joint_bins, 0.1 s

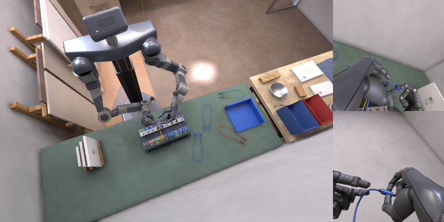R joints 1 42 -95 79 -80 -97 150, 514 92 1157, 92 38 10, 18 -63 75, 1, tips 17 35 106, 20 56 108, 6 45 62, -10 43 56, -22 42 51. L joints 73 47 -68 113 81 -59 55, 502 144 1185, 4 -93 -36, -98 -10 15, 14, tips 15 -26 124, 15 -67 125, 7 -44 74, -10 -41 66, -21 -39 60. Torso joints 695. Base. Camera 782 64 2131, -32 13 -94, 34 94 1

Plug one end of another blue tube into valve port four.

128 128 128 128 128 128 128 0 128 128 128 128 128 128 128 128 128 128 128 128 128 128 128 128 128 128 128 128 128 128 38 128 128 128 128 128 128 128 128 128 128 128 128 128 128 128 128 128 128 128
